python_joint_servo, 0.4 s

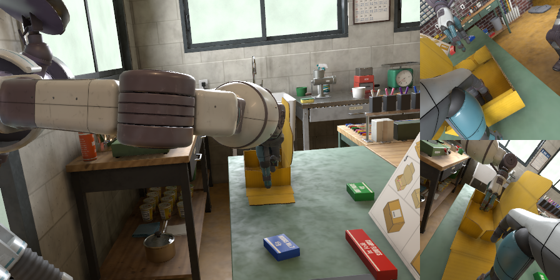R joints 117 49 -102 101 97 -33 -13, 752 -87 904, 6 13 -99, 49 86 14, 52, tips 21 7 153, 22 104 154, 9 54 93. L joints 95 34 -63 60 101 -87 -84, 837 225 845, 1 4 -100, 25 97 4, 71, tips 21 -13 153, 30 -103 155, 6 -104 155. Torso joints 420. Base. Camera 388 -1119 1280, 17 96 -23, 98 -20 -9
right.servo_j([2.041, 0.852, -1.773, 1.771, 1.685, -0.583, -0.234])
right.gripper.move(0.052)
right.move_thumb(0.021, 0.007, 0.153)
right.move_index(0.022, 0.104, 0.154)
right.move_middle(0.009, 0.054, 0.093)
left.servo_j([1.663, 0.593, -1.099, 1.047, 1.771, -1.524, -1.459])
left.gripper.move(0.071)
left.move_thumb(0.021, -0.013, 0.153)
left.move_index(0.030, -0.103, 0.155)
left.move_middle(0.006, -0.104, 0.155)
torso.move(0.420)
base.move(0.000, 0.000, 0.000)

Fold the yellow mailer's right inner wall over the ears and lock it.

right.servo_j([1.973, 0.879, -1.766, 1.757, 1.684, -0.552, -0.312])
right.gripper.move(0.031)
right.move_thumb(0.023, 0.022, 0.135)
right.move_index(0.024, 0.094, 0.138)
left.servo_j([1.659, 0.590, -1.122, 1.049, 1.731, -1.504, -1.455])
left.gripper.move(0.070)
left.move_thumb(0.022, -0.012, 0.153)
left.move_index(0.030, -0.100, 0.155)
left.move_middle(0.006, -0.106, 0.155)
